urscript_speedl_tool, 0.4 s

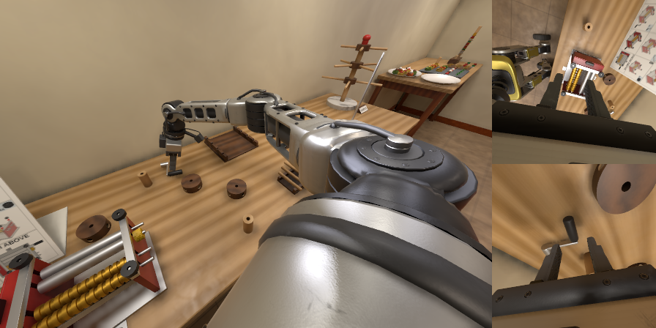R -281 419 470, -29 95 -9, 30 0 -95, 43. L -384 57 -59, 0 100 0, -67 0 74, 37. Base. Head -52 42. Camera 1324, 0 67 74, 100 0 0

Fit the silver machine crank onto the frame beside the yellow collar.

speedl(in_tool([0.010, -0.003, 0.049, 0.00, 0.00, -0.01]), a=5) # right
rq_move(155) # right
speedl(in_tool([0.000, 0.000, 0.000, 0.00, 0.00, 0.00]), a=5) # left
rq_move(170) # left
set_base([0.000, 0.000, 0.000])
set_head([0.00, 0.00])
